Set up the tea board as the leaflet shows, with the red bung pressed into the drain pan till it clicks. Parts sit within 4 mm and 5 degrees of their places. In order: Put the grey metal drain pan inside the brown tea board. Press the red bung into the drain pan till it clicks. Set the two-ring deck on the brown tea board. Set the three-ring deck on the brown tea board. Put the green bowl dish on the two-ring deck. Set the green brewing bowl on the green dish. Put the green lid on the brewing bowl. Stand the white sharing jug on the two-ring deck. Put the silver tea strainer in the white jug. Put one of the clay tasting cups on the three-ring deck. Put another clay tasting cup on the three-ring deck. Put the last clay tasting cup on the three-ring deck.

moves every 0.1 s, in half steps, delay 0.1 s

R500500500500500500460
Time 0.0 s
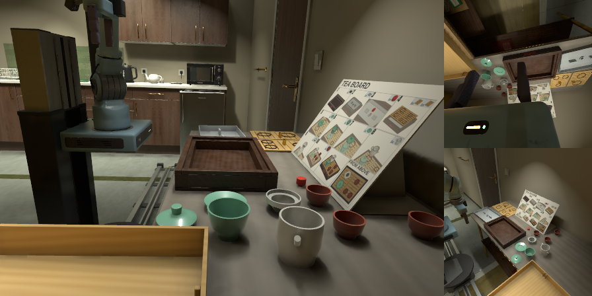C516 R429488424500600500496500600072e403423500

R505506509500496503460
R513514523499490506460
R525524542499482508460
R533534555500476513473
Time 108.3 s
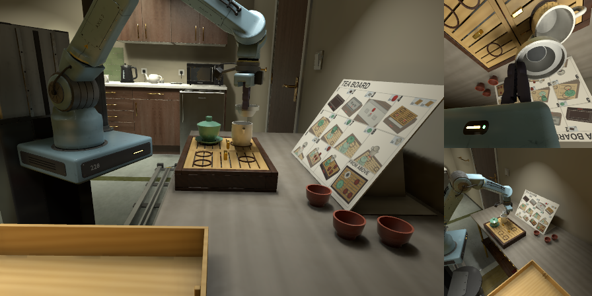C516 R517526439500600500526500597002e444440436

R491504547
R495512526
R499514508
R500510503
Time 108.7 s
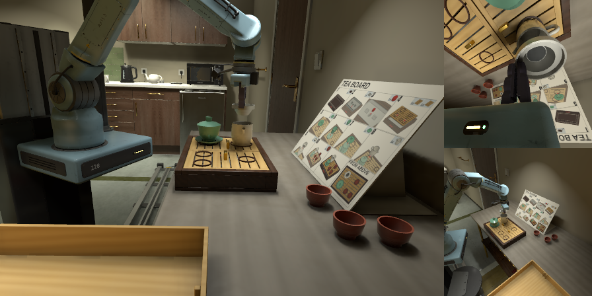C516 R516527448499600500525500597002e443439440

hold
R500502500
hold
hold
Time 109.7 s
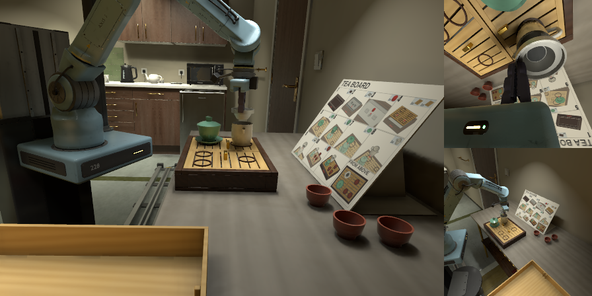C516 R516531448499600501525500597002e445440440

R500526500
R500520500
R500516500
R500510500
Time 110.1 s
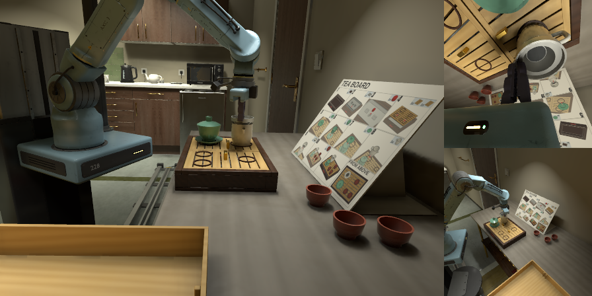C516 R515537447499600501525500597002e447442439

R500504500
hold
hold
R500498500500500500540
R500498500500500500540
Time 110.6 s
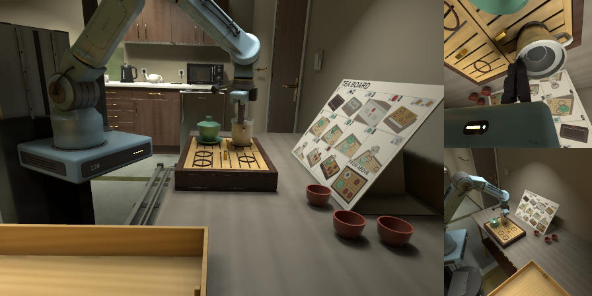C516 R516539447499600501525500597002e448443439

R501498502500500500540
R502496503500500500540
R502480503500500500540
R506464495500500500529e489494493
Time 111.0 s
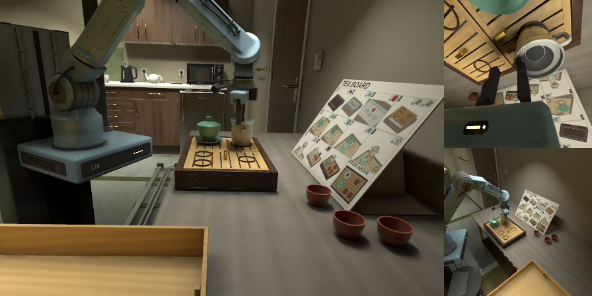C516 R516538448499600501526500597039e448442440

R525476463499498498500
R546498432499498496500
R556518419499496496500
R558528415498496494500
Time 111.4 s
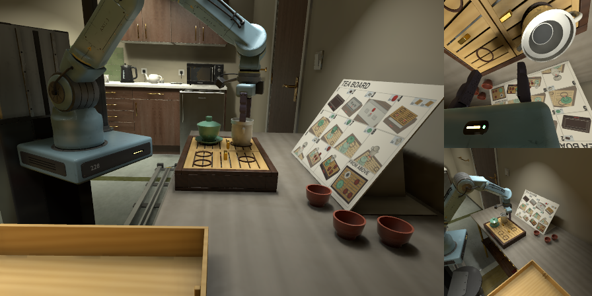C516 R521534441501600500524500597068e449444436

R558534415498496491500
R559538413498496491500
R558538415498496491500
R558538415498496491500
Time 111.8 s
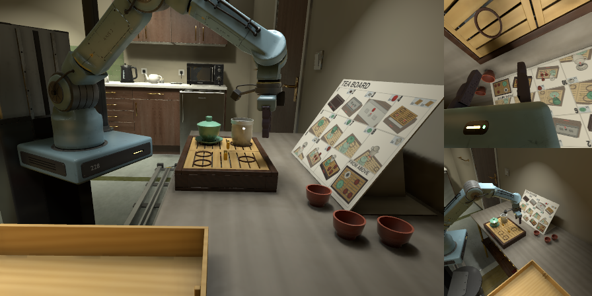C516 R534540422506600499521500598068e457456427

R556536416498498491500
R557536417498498491500
R554534423498496491500
R547530433
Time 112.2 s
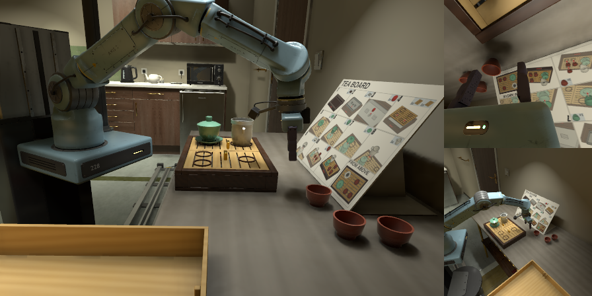C516 R547548404512599499519499598068e465472419

R538524445499498496500
R532520457499498496500
R522512470
R514508482
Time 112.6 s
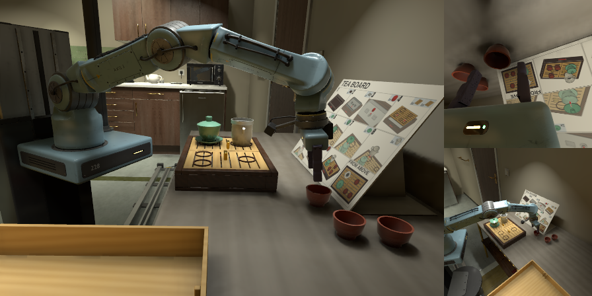C516 R556554391515599499517499599068e471489415

R508506491499500498500
R504504495
hold
hold
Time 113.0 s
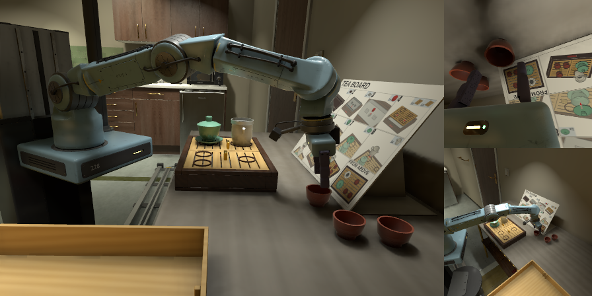C516 R558555389516599498517499599068e473494415

hold
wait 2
R500516500
R499534498500500497500
R500540497
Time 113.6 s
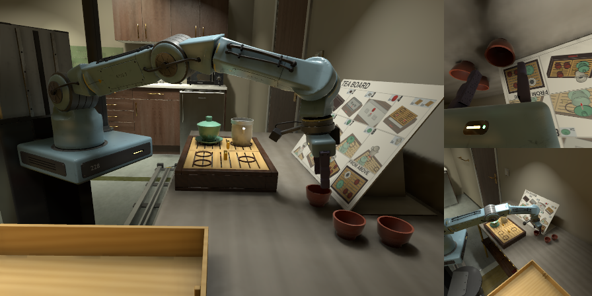C516 R558556389516599498516499599068e473495415

R499534496
R500528497
R500518497
hold
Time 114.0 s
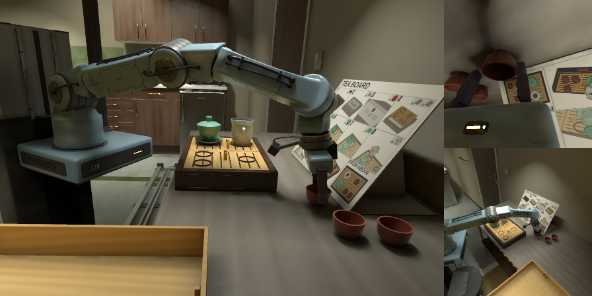C516 R558564388517599498516499599068e473497414

R500502500
hold
hold
R500500500500500500460
R500500500500500500460
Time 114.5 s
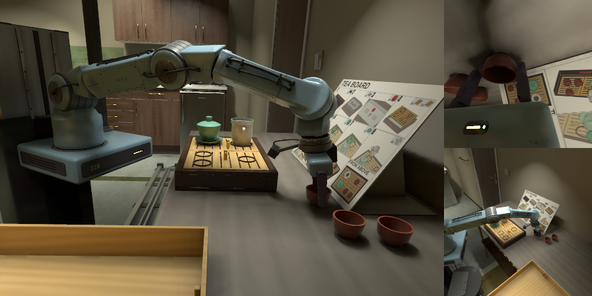C516 R558565388517599498517499599068e473498414

R500500500500500500460
R500500500500500500460
R500500500500500500490
R500500500500500500490
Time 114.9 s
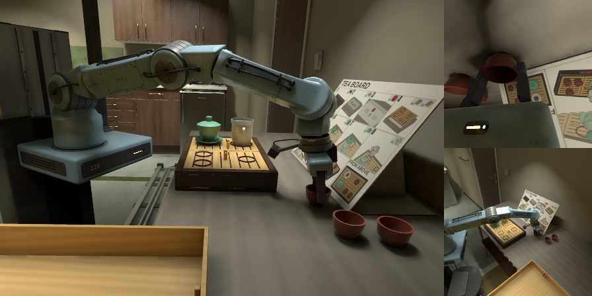C516 R558565388517599498517499599051e473498414

R500500500500500500490
hold
R498492501
R498476501
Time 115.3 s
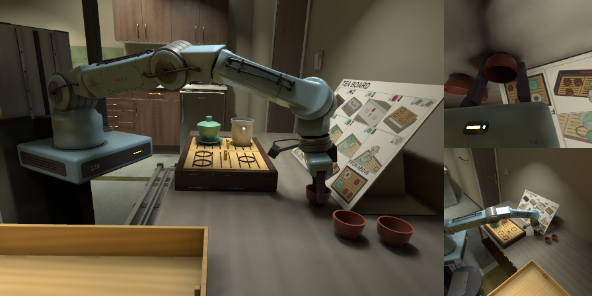C516 R558565388517599498517499599051e473498414

R494456505
R484440515
R469440529
R458456540e460406501
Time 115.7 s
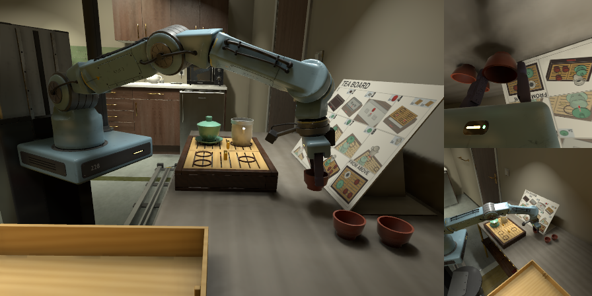C516 R555555390517598498517499599051e471489414

R450470549e456410502
R440476559e453410511
R432480568e450410521
R430484570e454420526
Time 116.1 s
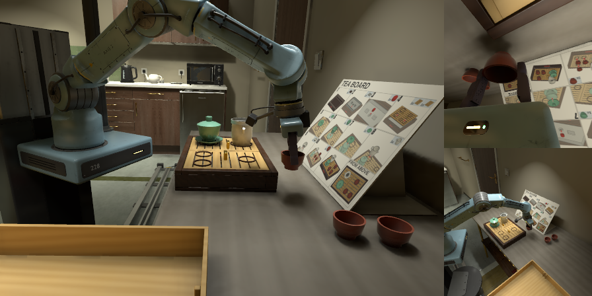C516 R543548402518598498517499599051e461469415

R430488567e457430526
R438490561e462442527
R448492550e470456523
R458494543
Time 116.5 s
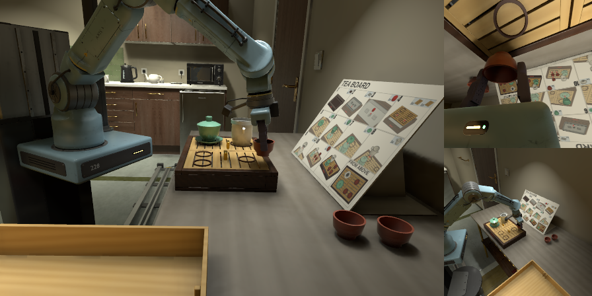C516 R528545416517598498517499599051e451453421

R466494534
R476496524
R484498515
R492498509
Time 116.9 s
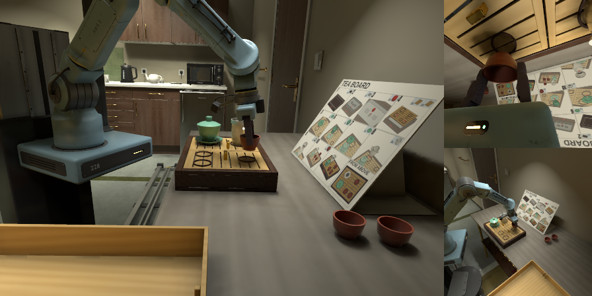C516 R521545422517599498517499599051e447447425

R496500505
R498500501
hold
hold
hold
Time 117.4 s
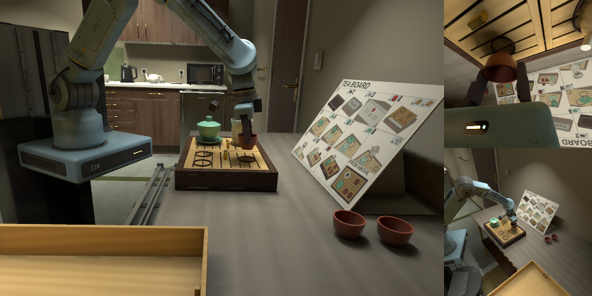C516 R520544423517599498517499599051e446446426

hold
R500510500
R502520499
R502526499
R499524498
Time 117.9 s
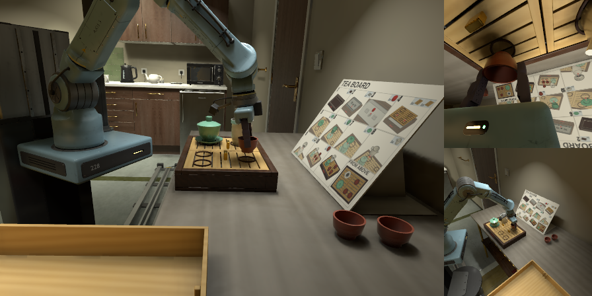C516 R521547423517599498517499599051e447447425

R500520500
R500516500
R500512500
R500508500
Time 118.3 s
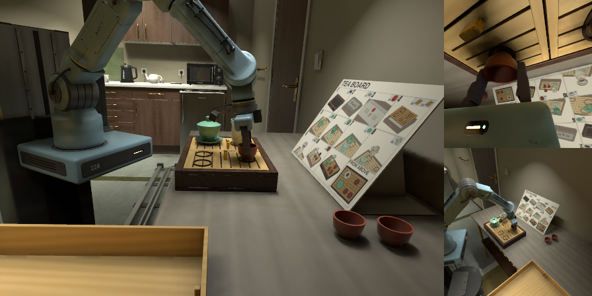C516 R521551423517599498517499599051e449449425

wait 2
R500500500
hold
R500500500500500500516
hold
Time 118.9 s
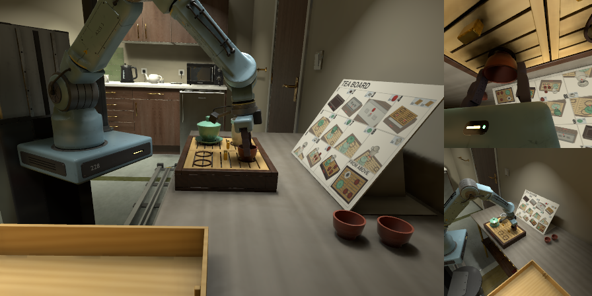C516 R521552423517599498517499599051e449449425

hold
hold
hold
R500500503
R501498504
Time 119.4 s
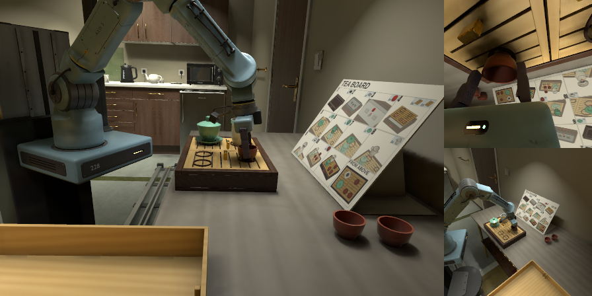C516 R521552423517599498517499599067e449449425

R501480504
R503462498
R516456475500502497500
R532460450499502493500
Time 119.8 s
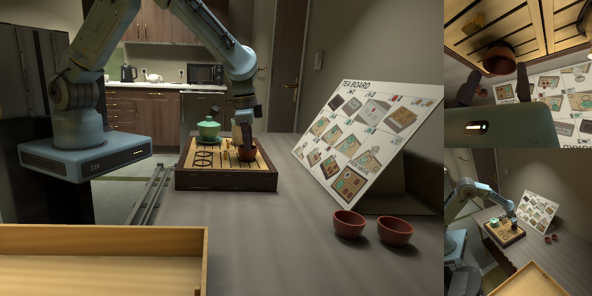C516 R521547423517598498517499599067e448447425

R543476428497504490500
R553494418497504487500
R557506413497504487500
R555508411497506487500
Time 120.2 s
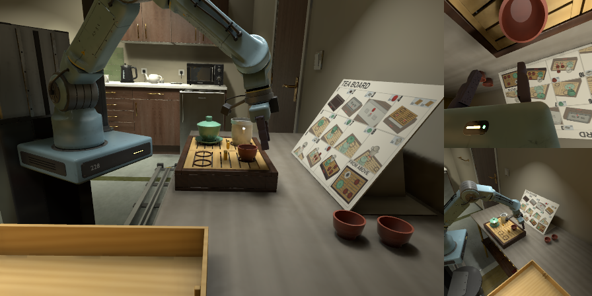C516 R532543407525597496519499598067e448451420

R555508411497506487500
R557510413497504487500
R555510414496504485500
R557510413495506486500
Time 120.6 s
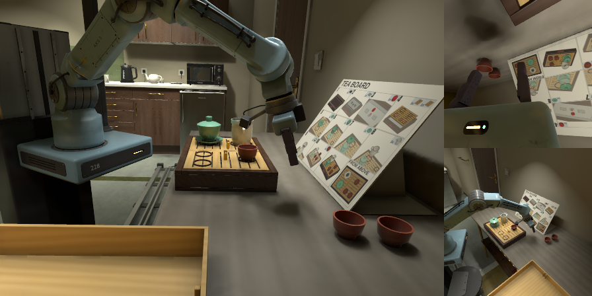C516 R544545388534594494522499597067e453462411

R555512414495506486500
R555514417496506485500
R548516425497504487500
R542520434497504490500
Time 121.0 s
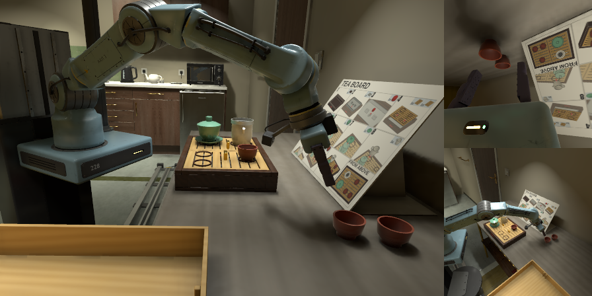C516 R556547370543590489526499596067e460478404

R533522451495504491500
R526522462497502492500
R515520481
R507518492
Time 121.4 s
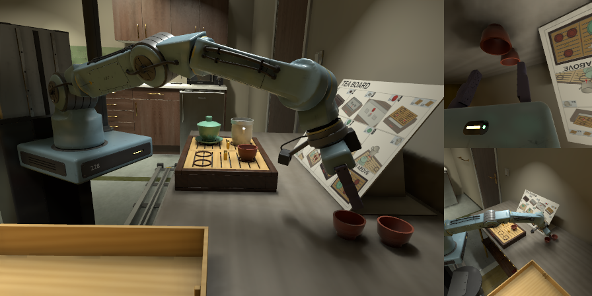C516 R562552360547587487528499596067e465496402

R502510499
R500508500
hold
hold
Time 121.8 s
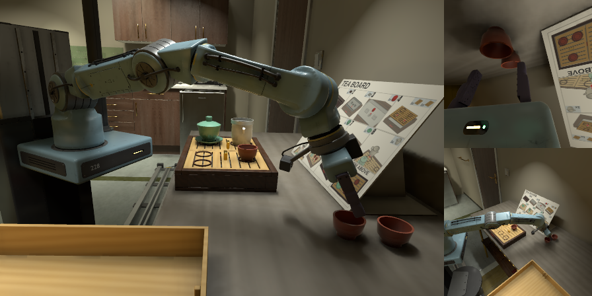C516 R563554359547587487528499596067e466499402

hold
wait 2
R502512499
R502526499499502498500
R502534499
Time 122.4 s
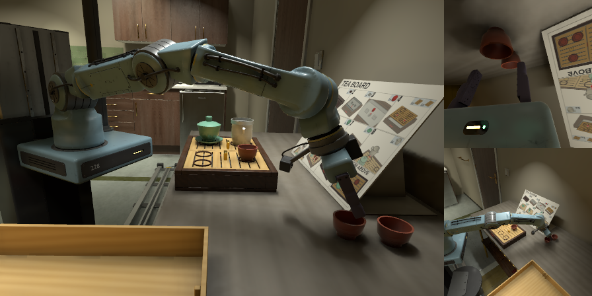C516 R563555359547587487528499596067e466500402

R499532498
R499528498
R499524498
R500518497
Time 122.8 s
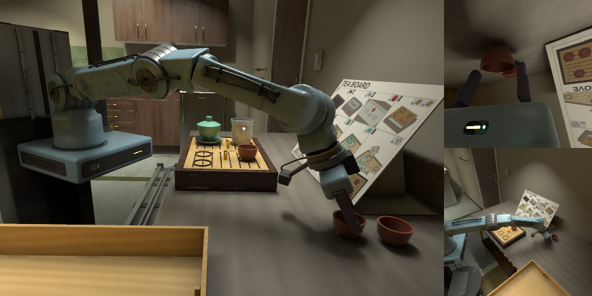C516 R563562359548587486529500596067e466502401

R500512497
hold
hold
R500500500500500500460
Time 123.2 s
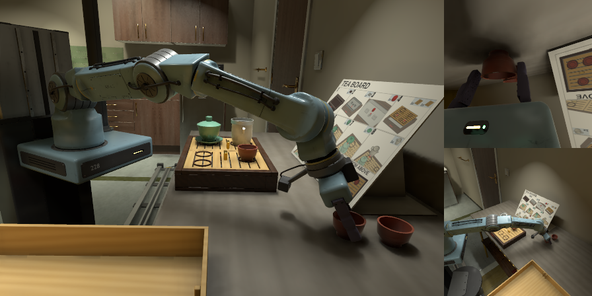C516 R563565359548587486529500596067e467504401

R500500500500500500460
R500500500500500500460
R500500500500500500460
R500502500500500500490
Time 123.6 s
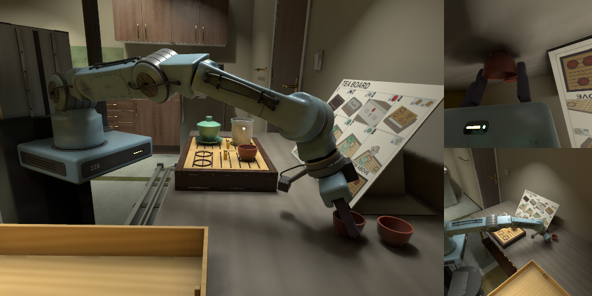C516 R563565358548587486529500596052e467504401

R500502500500500500490
R500500500500500500490
hold
R500498500
R500484500
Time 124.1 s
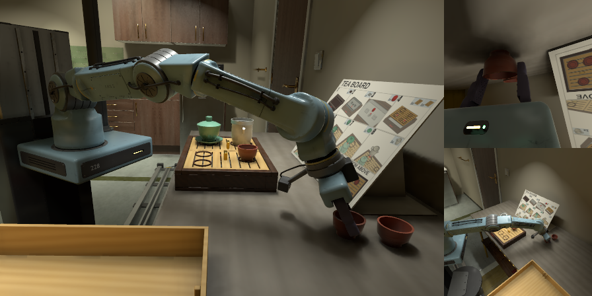C516 R563565358548587486529500596051e467504401

R498468504
R487460515
R474460528e469416489
R463462537e460406491
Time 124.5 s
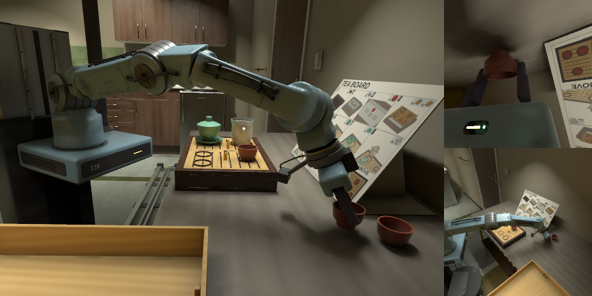C516 R562559360548587486529499596051e465497401

R454470546e458404502
R448478553e461406512
R440482559e460410521
R435482566501498502500e462412529
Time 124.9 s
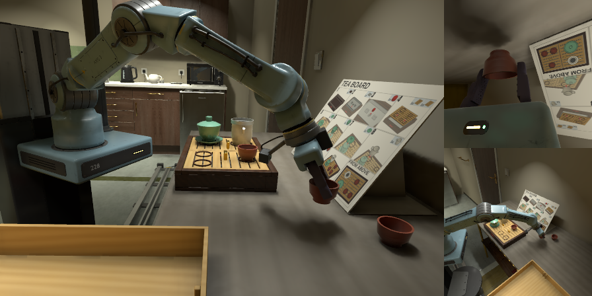C516 R552552370548586486529500596051e456476401

R432482573e463414537
R428482576
R428484576
R428484576
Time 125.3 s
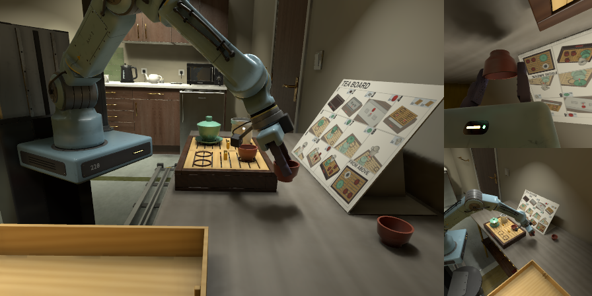C516 R537548385548586486528499596051e447457409

R428482576
R428482576
R426482578
R426484578
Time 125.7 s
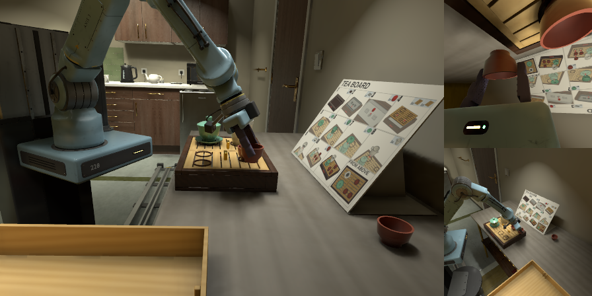C516 R520544401548587486528499596051e440442423

R429484578
R432486573
R436490568
R444494559
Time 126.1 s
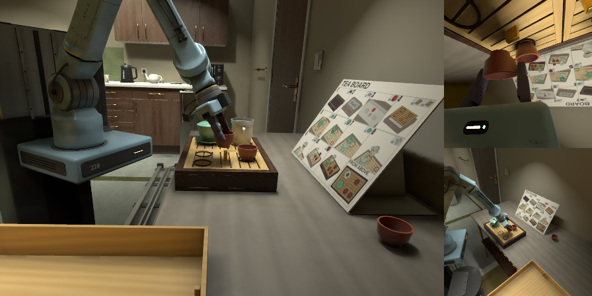C516 R504541418548587486528499596051e432432439

R454502551
R463510541
R477514526
R489516511
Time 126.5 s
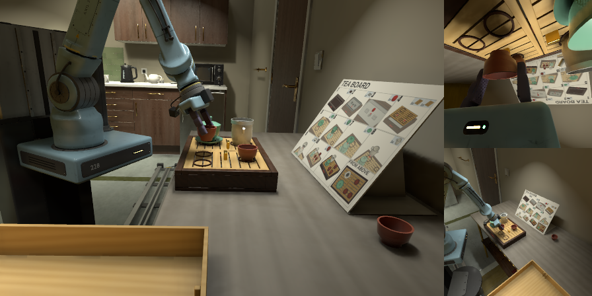C516 R493541429548587486528500596051e428428450

R497514502
R500510500
R501504502
hold
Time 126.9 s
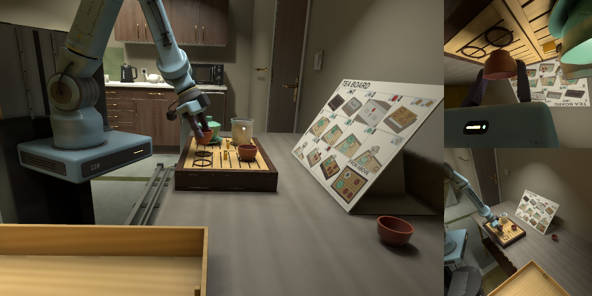C516 R492544430548587486528500596051e430428452

hold
hold
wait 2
R500510500502500499500
R500520500
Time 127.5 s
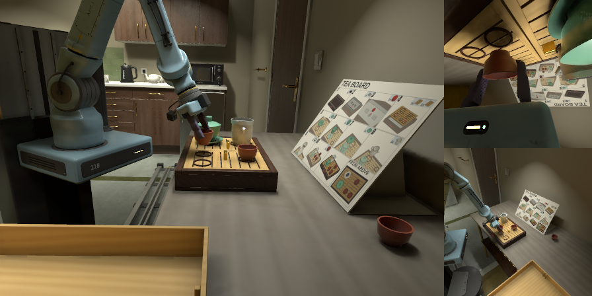C516 R492544431548587487528499596051e430429452

R500526500
R500524500
R502520499
R500516500
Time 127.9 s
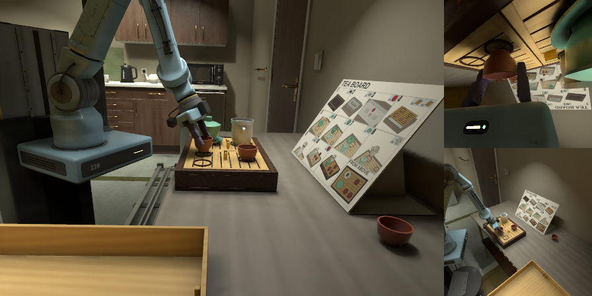C516 R492549430548587487528499596051e435431452

R500512500
R500508500
R500504500
hold
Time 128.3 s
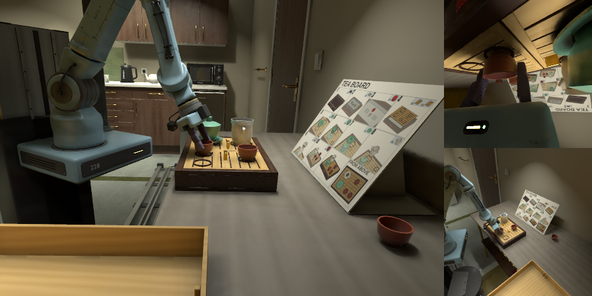C516 R492552430548587487528499596051e437433452

R500502500502500499500
hold
hold
R500502500500500500516
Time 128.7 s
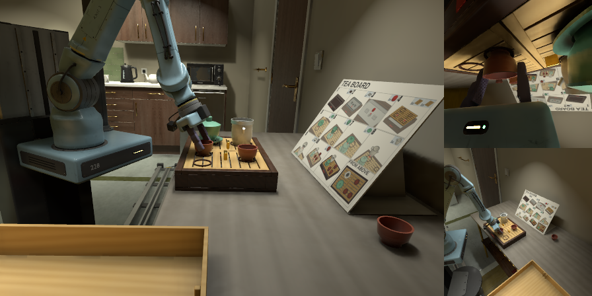C516 R492552431549586487528498596051e437433451

hold
hold
hold
hold
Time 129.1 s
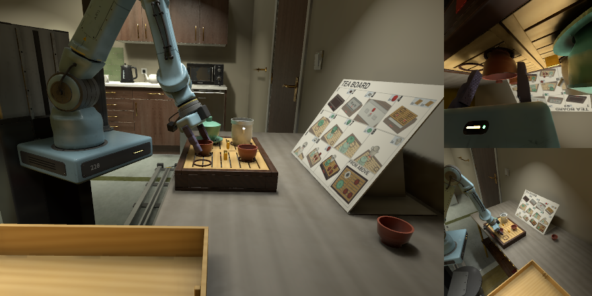C516 R492552430549586487528498596067e438433451

R501500502
R501496504
R504476502501502502500
R506456495500504503500
R514454482502514506500
